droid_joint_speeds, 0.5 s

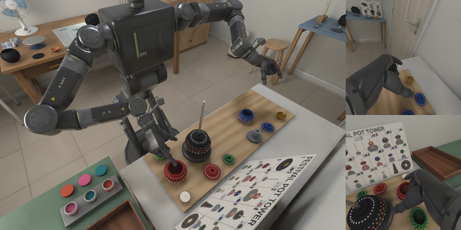R joints 48 55 -78 130 2 -72 138, 440 -149 904, 43 53 -73, 78 -63 0, 67, tips 15 -10 124, 15 102 125, 6 44 74, -10 40 65, -21 40 59. L joints 50 85 -66 127 17 -74 155, 457 438 996, 73 -13 -67, -18 -98 0, 64, tips 15 7 124, 15 -100 125, 6 -44 74, -10 -40 66, -21 -39 60. Torso joints 324. Base. Camera 741 -383 1515, -55 41 -73, 61 79 -1

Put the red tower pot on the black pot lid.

[-0.13, 0.04, 0.06, -0.07, -0.16, -0.07, 0.25, 0.30, 0.000, 0.000, 0.000, 0.000, 0.000, 0.000, 0.000, 0.000, 0.000, 0.000, 0.000, 0.000, -0.001, -0.002, 0.001, 0.00, 0.00, 0.00, 0.00, 0.00, 0.00, 0.00, 0.34, 0.000, 0.000, 0.000, 0.000, 0.000, 0.000, 0.000, 0.000, 0.000, 0.000, 0.000, 0.000, 0.000, 0.000, 0.000, 0.000, 0.000, 0.000, 0.000]
